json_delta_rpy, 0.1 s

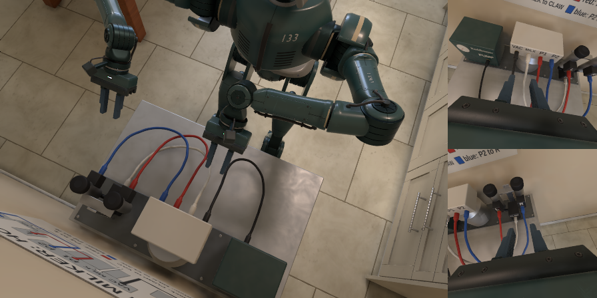R 484 -319 276, 70 1 -71, 1 -100 1, 32. L 503 19 274, 70 -1 -71, -1 -100 0, 32. Base. Camera 706 130 1072, -30 -13 -94, -42 91 0

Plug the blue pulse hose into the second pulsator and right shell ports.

{"right": {"position": {"x": -3.1, "y": 0.1, "z": 2.5}}, "left": {"position": {"x": -6.3, "y": 8.4, "z": 3.4}, "rotation": {"roll": 0.1, "pitch": -0.3, "yaw": 0.1}}}
